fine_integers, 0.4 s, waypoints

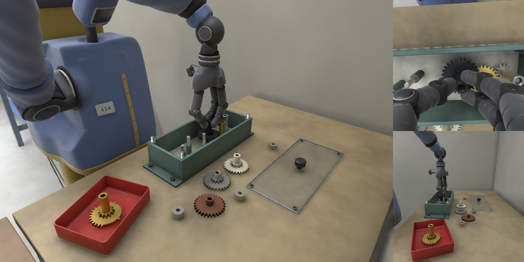R 525 81 906, 0 -1 -100, 11 99 -1, 5, tips 0 -14 176, 15 13 177, -15 14 177. Base. Camera 1000 -501 1283, -58 65 -48, 74 67 0
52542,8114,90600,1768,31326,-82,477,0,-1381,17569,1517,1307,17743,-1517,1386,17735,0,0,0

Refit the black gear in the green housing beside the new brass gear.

52520,8142,89528,1774,31323,-74,0,0,-19,16972,1517,273,17310,-1517,193,17238,11,-6,-2
